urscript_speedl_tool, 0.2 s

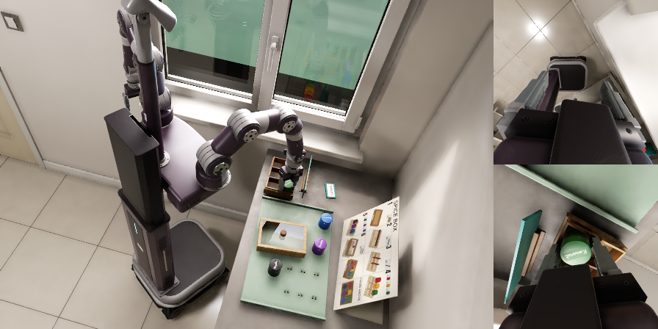R 324 1485 1103, 0 100 -1, -91 0 -42, 58. L -387 1348 1419, 0 100 0, 87 0 49, 94. Base. Camera 1544, 7 77 63, 100 -9 0

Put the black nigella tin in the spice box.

speedl(in_tool([0.005, 0.000, -0.065, 0.00, 0.00, 0.00]), a=5) # right
rq_move(97) # right
speedl(in_tool([0.000, 0.000, 0.000, 0.00, 0.00, 0.00]), a=5) # left
rq_move(0) # left
set_base([0.000, 0.000, 0.00])
